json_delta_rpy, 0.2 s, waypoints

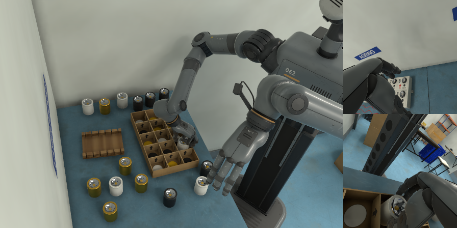R 283 -339 69, 1 0 -100, -49 87 -1, 50, tips 17 11 124, 26 78 125, 6 77 125, -14 43 57. L 619 -19 535, 0 0 -100, -100 0 0, 96, tips 17 13 122, 29 -106 123, 6 -107 125, -18 -107 121. Base. Camera 1102 118 1186, -58 -39 -71, -63 77 9

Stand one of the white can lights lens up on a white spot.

{"right": {"position": {"x": -0.5, "y": -0.1, "z": 0.6}, "rotation": {"roll": 0.0, "pitch": 0.0, "yaw": -0.9}, "grip": 0.59, "thumb": {"thumb_x": 0.0, "thumb_y": -4.5, "thumb_z": 0.0}, "index": {"index_x": 0.5, "index_y": 5.0, "index_z": 0.0}, "middle": {"middle_x": 0.0, "middle_y": 6.0, "middle_z": 0.0}, "ring": {"ring_x": 0.0, "ring_y": -0.5, "ring_z": 2.0}}, "left": {"position": {"x": 0.2, "y": -0.4, "z": 0.2}}}
